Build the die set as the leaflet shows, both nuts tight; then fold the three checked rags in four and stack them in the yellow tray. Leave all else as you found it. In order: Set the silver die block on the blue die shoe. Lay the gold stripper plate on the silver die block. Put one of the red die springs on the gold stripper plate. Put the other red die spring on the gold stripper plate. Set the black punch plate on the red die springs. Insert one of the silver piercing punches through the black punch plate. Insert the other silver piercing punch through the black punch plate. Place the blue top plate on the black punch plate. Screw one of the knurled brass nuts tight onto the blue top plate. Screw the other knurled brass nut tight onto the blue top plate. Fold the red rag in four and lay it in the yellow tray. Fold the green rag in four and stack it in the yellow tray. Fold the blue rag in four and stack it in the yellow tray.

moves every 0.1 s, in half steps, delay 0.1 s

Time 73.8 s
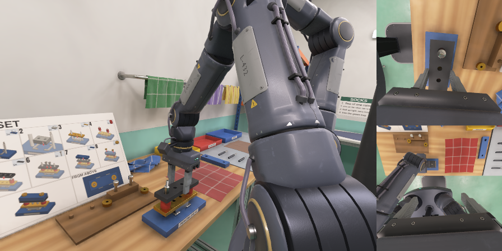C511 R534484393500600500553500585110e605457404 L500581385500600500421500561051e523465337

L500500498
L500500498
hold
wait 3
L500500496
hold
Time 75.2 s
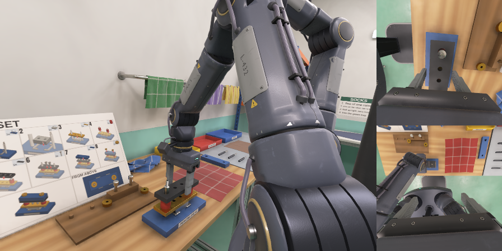C511 R534484393500600500553500585110e605457404 L500579385501600500421500561064e524464335

L486450507500500500493
L465460520
L448480531500500502488
L436492537
L432496535500500500493
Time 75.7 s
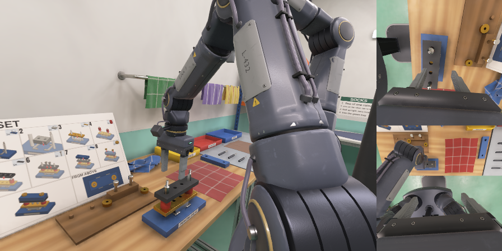C511 R534484393500600500553500585110e605457404 L489571391500600500421500561052e520466336

L431500527500500500500
L431500517500500500496
L425502508
L424504504500500502496
L424506500
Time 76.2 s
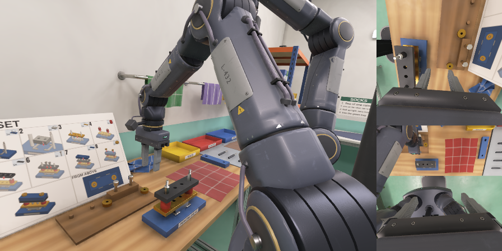C511 R534484393500600500553500585110e605457404 L471571396500600499421501561039e509473342

L426506498502500500496
L426508498502500500500
L428514498
L444532499
L462550498500500500497
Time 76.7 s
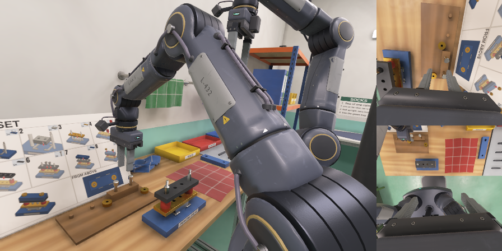C511 R534484393500600500553500585110e605457404 L451574396500600500421500561035e498482345

L482558497
L496552498
L500538498
L502526498
L502512498
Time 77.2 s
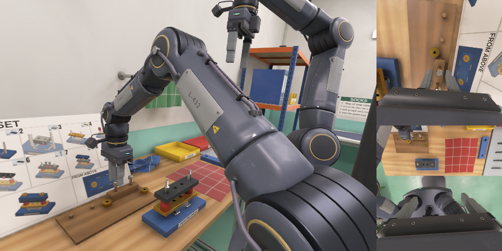C511 R534484393500600500553500585110e605457404 L447588396500600500421500561032e494489348

hold
hold
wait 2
L500498500500500502468
hold
hold
